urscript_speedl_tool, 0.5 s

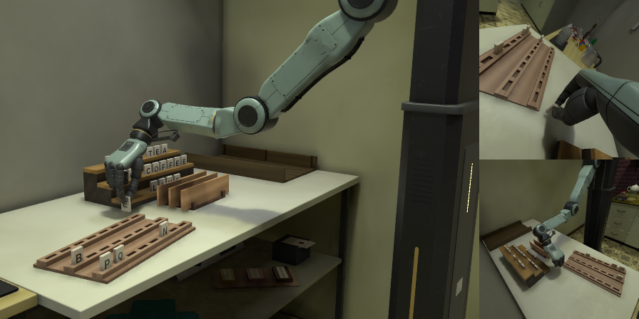R -317 414 1461, -3 100 -5, -59 -6 -80, 0, tips 19 46 148, 22 69 150, 8 53 78, -14 50 70. Base. Camera 477, 0 20 98, 100 -1 0

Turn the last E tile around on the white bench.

speedl(in_tool([-0.015, -0.026, 0.026, 0.01, 0.02, -0.25]), a=5)
rq_move(254)
set_thumb([0.000, 0.000, 0.000])
set_index([0.000, 0.000, 0.000])
set_middle([0.000, 0.000, 0.000])
set_ring([0.000, 0.000, 0.000])
set_base([0.000, 0.000, 0.000])
